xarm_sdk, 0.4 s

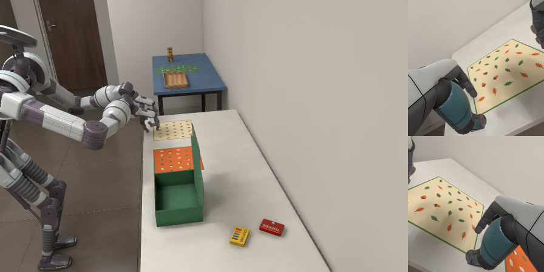R 757 90 72, 14 0 -99, 99 -1 14, 26, tips 22 26 153, 22 90 155, 9 54 93. L 752 299 67, 13 -1 -99, -99 1 -13, 26, tips 22 -26 153, 22 -90 155, 8 -54 93. Base. Camera 795 -1890 1041, 13 87 -47, 99 -16 -3
right.set_servo_cartesian([757.1, 89.7, 71.9, 171.7, -0.1, 89.2])
right.set_gripper_position(184)
right.move_thumb(21.7, 26.0, 153.0)
right.move_index(21.9, 90.0, 154.9)
right.move_middle(8.5, 54.4, 93.1)
left.set_servo_cartesian([752.0, 299.3, 66.5, -172.4, -0.5, -90.8])
left.set_gripper_position(187)
left.move_thumb(21.7, -25.5, 153.0)
left.move_index(22.3, -89.9, 154.6)
left.move_middle(8.5, -54.3, 93.2)
base.move(0.0, 0.0, 0.0)

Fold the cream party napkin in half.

right.set_servo_cartesian([758.9, 88.7, 71.2, 171.8, -0.2, 89.1])
right.set_gripper_position(185)
right.move_thumb(21.6, 26.0, 152.9)
right.move_index(21.6, 90.3, 154.9)
right.move_middle(8.4, 54.3, 93.4)
left.set_servo_cartesian([753.9, 299.8, 65.5, -172.4, -0.5, -90.8])
left.set_gripper_position(185)
left.move_thumb(21.5, -25.5, 152.9)
left.move_index(22.1, -90.0, 154.6)
left.move_middle(8.4, -54.0, 93.0)
base.move(0.2, -0.2, 0.0)
